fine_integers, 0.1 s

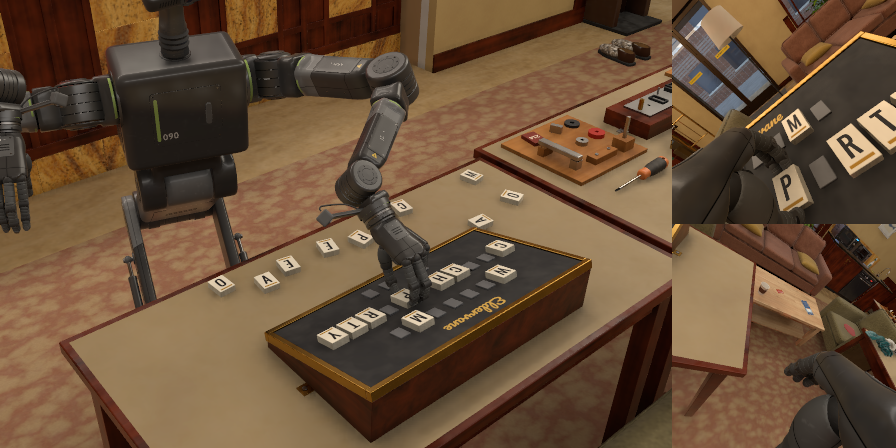R 367 -360 216, -1 0 -100, 99 -15 -1, 96, tips 15 -12 123, 21 106 124, 4 106 125, -13 107 122, -28 104 102. L 700 260 82, 25 10 -96, -92 -29 -26, 41, tips 15 -18 124, 24 -74 125, 6 -74 125, -10 -43 55, -22 -42 51. Base. Camera 1721 -274 996, -78 30 -55, 36 93 0
36662,-36013,21565,-23756,-20512,78,9600,1495,-1205,12306,2111,10565,12424,395,10633,12532,-1254,10668,12163,-2814,10436,10223,69956,25995,8205,-23482,17146,-2088,4083,1472,-1778,12411,2363,-7355,12514,639,-7367,12532,-1007,-4285,5548,-2195,-4188,5075,0,0,0

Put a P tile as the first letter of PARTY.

36767,-35985,21559,-23759,-20516,83,9600,1492,-1200,12307,2112,10562,12425,393,10631,12533,-1256,10666,12164,-2815,10434,10224,69922,26077,8250,-23501,17155,-2038,4168,1472,-1678,12411,2363,-7455,12514,639,-7467,12532,-1054,-4237,5559,-2154,-4188,5070,14,-2,-3
